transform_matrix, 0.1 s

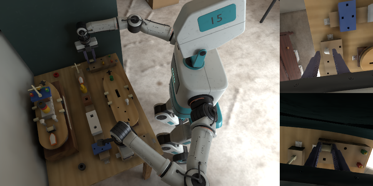R 640 -297 49, 0 0 -100, -94 -35 0, 35. L 403 340 97, -1 0 -100, 35 -94 0, 39. Base. Camera 346 599 1011, -2 -54 -84, -100 4 0
right matrix: 0.350 -0.937 -0.001 0.640 -0.937 -0.350 0.000 -0.297 0.000 0.001 -1.000 0.049; gripper: 0.035
left matrix: 0.937 0.350 -0.010 0.403 0.350 -0.937 -0.004 0.340 -0.011 0.000 -1.000 0.097; gripper: 0.039
base: 0.000 0.000 0.000

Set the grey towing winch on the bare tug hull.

right matrix: 0.349 -0.937 0.001 0.640 -0.937 -0.349 -0.001 -0.297 0.001 0.000 -1.000 0.052; gripper: 0.025
left matrix: 0.936 0.351 -0.010 0.403 0.351 -0.937 -0.004 0.340 -0.011 0.000 -1.000 0.097
